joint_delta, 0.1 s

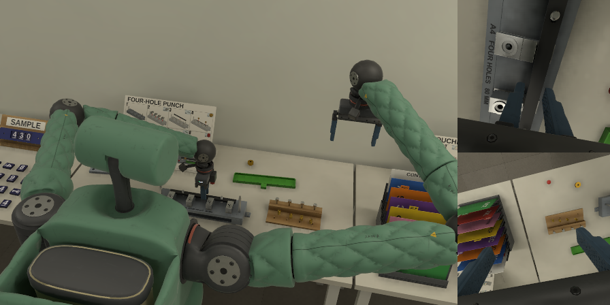R joints 160 78 -133 115 -68 108 -144, 555 -523 509, 0 0 -100, 0 100 0, 110. L joints 92 26 -109 105 86 -72 -10, 703 -19 66, 0 0 -100, 100 -1 0, 26. Torso joints 666. Base. Camera -670 -395 1296, 79 16 -59, 21 -98 2

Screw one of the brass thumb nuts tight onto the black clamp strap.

R481502503526496479512460 L516529513526516485521500 B500500500
